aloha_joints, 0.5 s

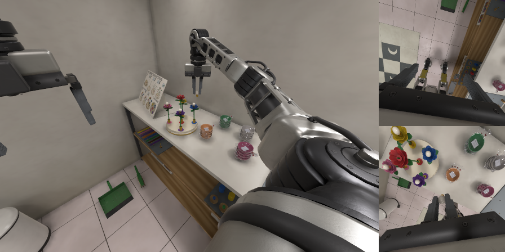R joints 95 55 -67 51 -106 113 43, 497 -508 294, 0 0 -100, -77 -64 0, 16. L joints 125 9 -96 80 124 -96 71, 404 -14 370, 0 0 -100, 0 -100 0, 110. Torso joints 414. Base. Head -45 35. Camera 103 -62 505, 58 -58 -57, -71 -71 0
[2.179, 0.160, -1.667, 1.395, 2.161, -1.682, 1.240, 1.00, 1.667, 0.962, -1.161, 0.884, -1.853, 1.976, 0.749, 0.15, 0.414, 0.000, 0.000, 0.000, -0.785, 0.609]

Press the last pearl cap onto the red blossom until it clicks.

[2.180, 0.161, -1.666, 1.398, 2.162, -1.681, 1.242, 1.00, 1.666, 0.965, -1.160, 0.889, -1.852, 1.977, 0.751, 0.00, 0.414, 0.104, 0.000, 0.004, -0.785, 0.609]
